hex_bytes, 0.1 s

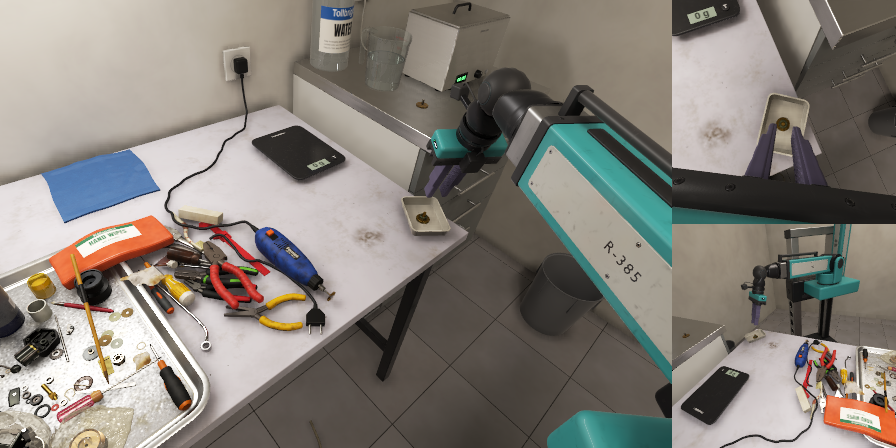R 259 484 651, -7 95 32, 98 0 19, 23. Camera 588, 6 68 73, 100 -9 0

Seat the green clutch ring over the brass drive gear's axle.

8038047F2800800800D17
